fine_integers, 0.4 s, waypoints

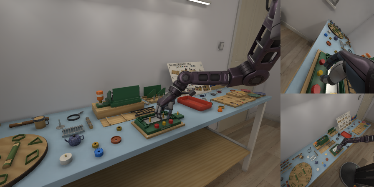R 412 -146 63, 0 0 -100, 65 76 0, 25, tips 13 21 105, 20 58 106, 5 58 106, -9 34 55, -18 32 50. Base. Camera 175 391 355, 55 -79 -29, -82 -57 -1
41195,-14574,6274,10950,29419,12,2461,1255,2065,10475,1951,5810,10568,521,5761,10552,-870,3405,5542,-1758,3246,5023,0,0,0

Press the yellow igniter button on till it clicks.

41195,-14574,6074,10950,29424,8,2484,1255,2053,10467,1955,5877,10516,522,5706,10508,-875,3407,5537,-1852,3226,5023,-14,-39,0
